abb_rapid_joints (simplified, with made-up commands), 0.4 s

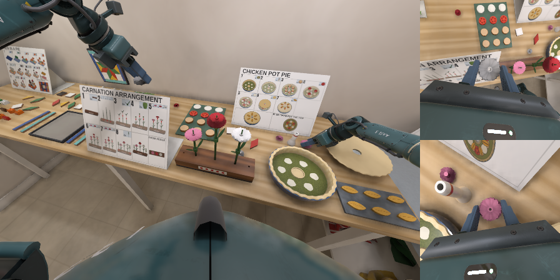R joints 70 55 -94 46 -58 47 -55, 593 -484 18, 43 26 -86, 51 -86 0, 46. L joints 108 51 -87 92 -82 77 9, 557 215 354, 41 -29 -87, -57 -82 0, 46. Torso joints 454. Base. Head 0 46. Camera 110 0 533, 70 0 -72, 0 -100 0
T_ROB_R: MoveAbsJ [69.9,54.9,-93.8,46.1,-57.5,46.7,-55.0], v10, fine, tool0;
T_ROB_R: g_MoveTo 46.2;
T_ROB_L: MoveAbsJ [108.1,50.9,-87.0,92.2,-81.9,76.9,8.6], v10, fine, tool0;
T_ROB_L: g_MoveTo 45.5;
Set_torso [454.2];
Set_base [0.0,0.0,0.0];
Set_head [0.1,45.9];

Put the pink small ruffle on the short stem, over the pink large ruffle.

T_ROB_R: MoveAbsJ [83.2,65.8,-104.1,69.0,-68.8,42.9,-31.8], v300, fine, tool0;
T_ROB_R: g_MoveTo 38.4;
T_ROB_L: MoveAbsJ [108.2,50.9,-87.0,92.3,-81.9,76.9,8.6], v10, fine, tool0;
T_ROB_L: g_MoveTo 39.7;
Set_base [0.1,0.2,0.0];
